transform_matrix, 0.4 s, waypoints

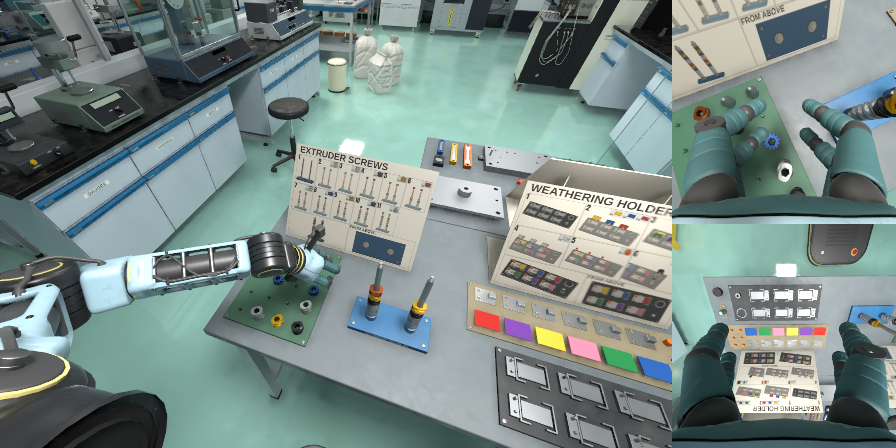R 360 -427 432, 0 0 -100, 0 100 0, 112, tips 19 -66 131, 19 66 131, -19 66 131, -19 -66 131. L 502 181 118, 56 -27 -78, -43 -90 0, 37, tips 19 27 131, 19 -26 131, -19 -26 131, -19 27 131. Base. Head 19 46. Camera 130 25 687, 66 23 -72, 32 -95 0
right matrix: -1.000 -0.001 -0.002 0.360 -0.001 1.000 0.002 -0.427 0.002 0.002 -1.000 0.432; gripper: 0.112; thumb: 0.019 -0.066 0.131; index: 0.019 0.066 0.131; middle: -0.019 0.066 0.131; ring: -0.019 -0.066 0.131
left matrix: 0.707 -0.428 0.563 0.502 -0.332 -0.904 -0.270 0.181 0.625 0.004 -0.781 0.118; gripper: 0.037; thumb: 0.019 0.027 0.131; index: 0.019 -0.026 0.131; middle: -0.019 -0.026 0.131; ring: -0.019 0.027 0.131
base: 0.000 0.000 0.000
head: 0.329 0.801

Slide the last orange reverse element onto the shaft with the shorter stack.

right matrix: -1.000 -0.001 -0.003 0.359 -0.001 1.000 0.001 -0.426 0.003 0.001 -1.000 0.432
left matrix: 0.765 0.044 0.643 0.606 0.036 -0.999 0.026 0.316 0.643 0.004 -0.765 0.070; thumb: 0.019 0.026 0.131; middle: -0.019 -0.027 0.131
base: 0.000 0.000 0.001
